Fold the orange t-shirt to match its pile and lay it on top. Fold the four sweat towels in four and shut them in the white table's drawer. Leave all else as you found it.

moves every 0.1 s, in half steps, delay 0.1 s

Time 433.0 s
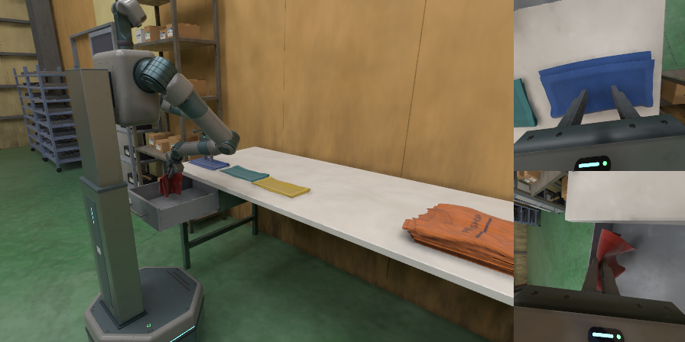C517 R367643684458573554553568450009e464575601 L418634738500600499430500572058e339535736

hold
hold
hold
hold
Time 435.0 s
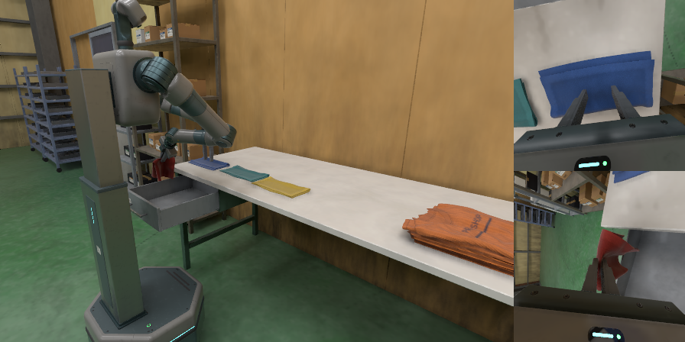C517 R353621696453566559549575456009e459569613 L418634738500600499430500572058e339535736

R447512554e443500542
R453524549e444502535
R471546530
R490562510500500497500
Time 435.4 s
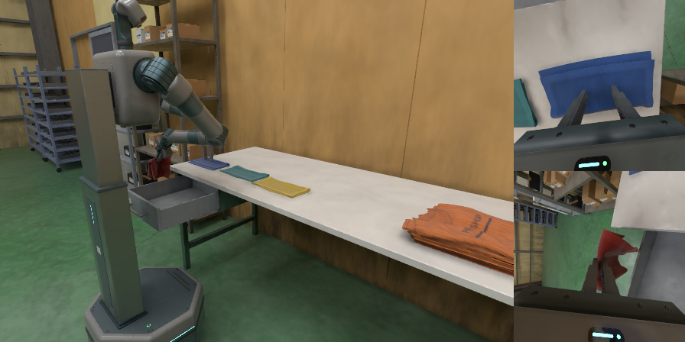C517 R344624706452564559548576456009e449569620 L418634738500600499430500572058e339535736

R510574487497500494500
R522572474497502492500e494520483
R535562461496502490500e511512480
R546550453494502489500e524508476
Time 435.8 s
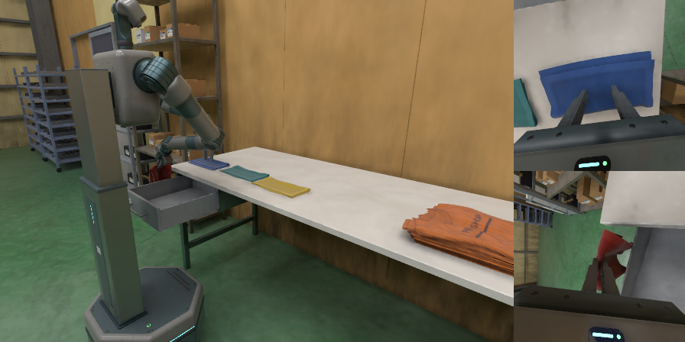C517 R346636704455567559550574455009e445574618 L418634738500600499430500572058e339535736

R552544447493502490500e531508471
R553546446493502490500
R550548446493502490500
R547550448493500490500
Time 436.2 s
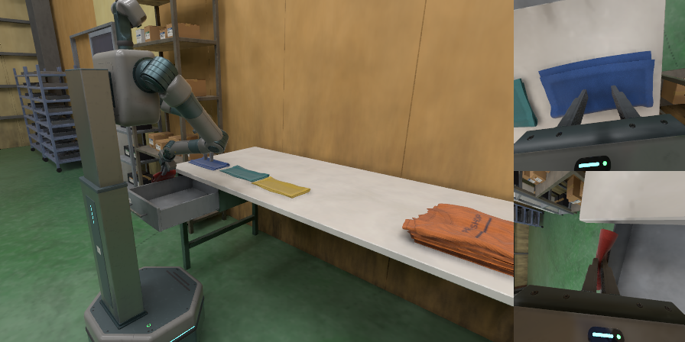C517 R354644696459572556554569451009e449575613 L418634738500600499430500572058e339535736

R542544454494500492500e521506476
R533536463496500493500e517502483
R522522477
R510510487497500497500
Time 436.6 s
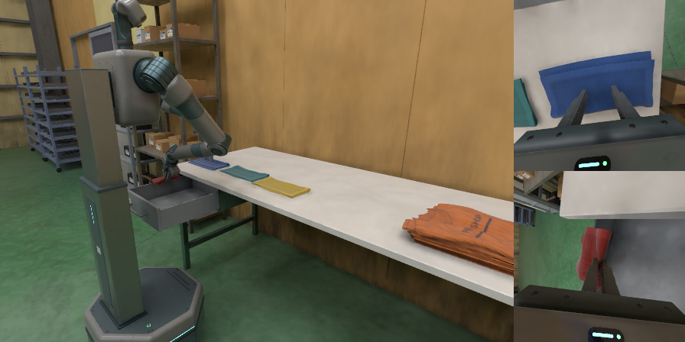C517 R361652689463575554557565449009e453577607 L418634738500600499430500572058e339535736

hold
hold
hold
hold
